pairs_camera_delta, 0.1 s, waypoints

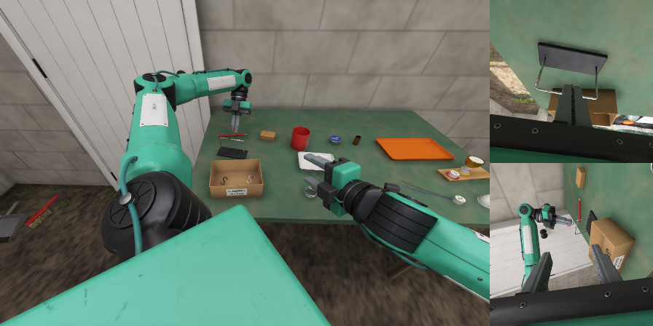R 164 16 479, -37 -37 85, 15 88 45, 56. L -43 -141 812, -13 97 18, 97 16 -17, 2. Camera 549, 0 -73 -68

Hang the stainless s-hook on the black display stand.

R: position x=+0 y=+0 z=+1 rotation rx=-0.3 ry=-0.3 rz=+0.5 | L: position x=-2 y=+4 z=+0 rotation rx=-0.1 ry=-0.1 rz=-0.1 grip=-2
